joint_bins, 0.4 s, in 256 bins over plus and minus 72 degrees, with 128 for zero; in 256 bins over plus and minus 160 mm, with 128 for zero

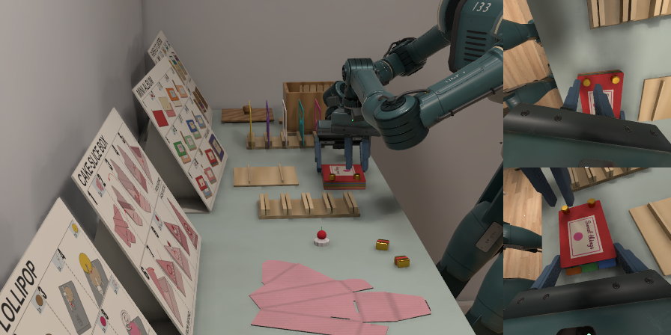R joints 32 58 -58 111 -83 47 -59, 379 -127 19, 5 75 -66, 100 -7 1, 94. L joints 63 12 -80 104 -115 100 155, 358 -17 56, 0 1 -100, 92 -38 0, 25. Torso joints 386. Base. Camera 644 1780 597, -3 -96 -29, -100 3 -2

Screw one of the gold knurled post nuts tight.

128 128 128 128 128 128 128 204 126 128 126 127 126 126 128 59 128 128 128 128
